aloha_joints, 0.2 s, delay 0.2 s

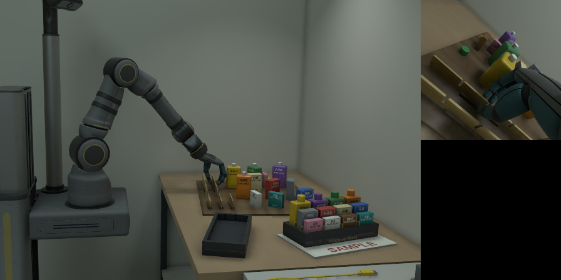R joints -18 16 9 121 -74 20 100, 485 163 36, 6 8 -100, 99 -12 5, 15, tips 13 26 105, 18 53 106, 3 53 106. Torso joints 516. Base. Camera 120 -1564 470, 19 97 -16, 98 -19 2
[-0.307, 0.276, 0.151, 2.114, -1.289, 0.344, 1.748, 0.19, 0.013, 0.026, 0.105, 0.018, 0.053, 0.106, 0.003, 0.053, 0.106, 0.516, 0.000, 0.000, 0.000]

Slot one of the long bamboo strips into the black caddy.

[-0.306, 0.276, 0.151, 2.114, -1.288, 0.343, 1.747, 0.04, 0.013, 0.032, 0.105, 0.018, 0.047, 0.106, 0.003, 0.047, 0.106, 0.516, 0.000, 0.000, 0.000]
